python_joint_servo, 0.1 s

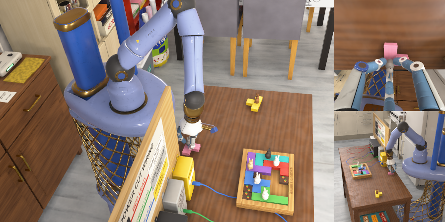R joints -49 44 -45 135 58 37 55, 327 42 34, -17 -1 -98, -17 -99 4, 18, tips 0 -16 147, 15 9 147, -15 9 147. Torso joints 568. Base. Camera 978 -703 1122, -52 52 -68, 77 63 -11
arm.servo_j([-0.857, 0.769, -0.791, 2.365, 1.012, 0.647, 0.964])
arm.gripper.move(0.018)
arm.move_thumb(0.000, -0.016, 0.147)
arm.move_index(0.015, 0.009, 0.147)
arm.move_middle(-0.015, 0.009, 0.147)
torso.move(0.568)
base.move(0.000, 0.000, 0.000)

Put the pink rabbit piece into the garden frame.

arm.gripper.move(0.000)
arm.move_thumb(0.000, 0.003, 0.136)
arm.move_index(-0.008, -0.005, 0.131)
arm.move_middle(0.007, -0.004, 0.131)
